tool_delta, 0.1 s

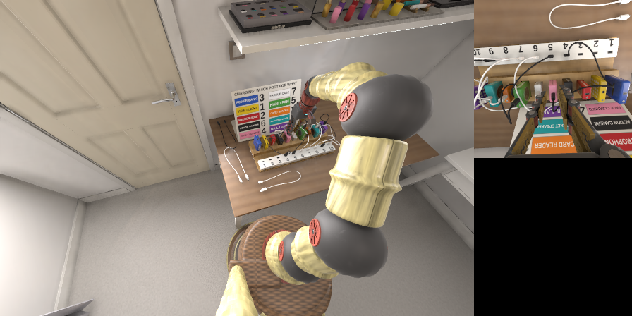R 304 664 569, -2 100 7, -97 0 -25, 27. Base. Camera 817, 0 86 51, 100 0 0

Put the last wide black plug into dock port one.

R501500497
